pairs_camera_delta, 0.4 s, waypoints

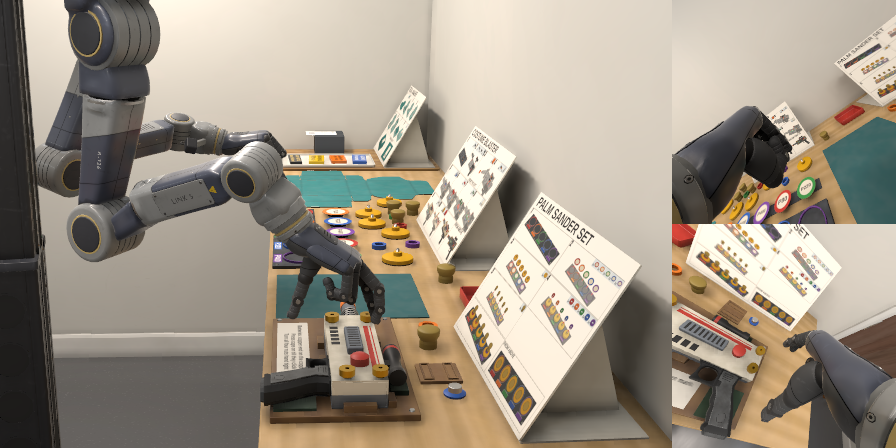R -3 127 1226, -1 96 26, 100 2 -2, 96, tips 15 -12 123, 24 105 124, 6 106 125, -10 40 66, -22 39 60. L -122 -109 1838, 64 75 20, -77 61 19, 0, tips 21 -44 80, 17 -48 124, 6 -44 74, -10 -40 66, -22 -39 59. Base. Camera 614, 1 -96 -27

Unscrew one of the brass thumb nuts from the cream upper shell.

R: position x=-1 y=+0 z=-1 rotation rx=+0.2 ry=+0.1 rz=-0.1 thumb thumb_x=+0 thumb_y=+0 thumb_z=+0 index index_x=+0 index_y=+0 index_z=+0 middle middle_x=-1 middle_y=+0 middle_z=+0 ring ring_x=+0 ring_y=+0 ring_z=+1 little little_x=+0 little_y=+0 little_z=+0 | L: position x=-1 y=+0 z=-1 rotation rx=+0.1 ry=+0.0 rz=+0.0 thumb thumb_x=+0 thumb_y=+0 thumb_z=+1 index index_x=+0 index_y=+0 index_z=+0 middle middle_x=+0 middle_y=+0 middle_z=+0 ring ring_x=+0 ring_y=+0 ring_z=+0 little little_x=+0 little_y=+0 little_z=+0 | base forward=+23 left=+19 turn_left=+4.2
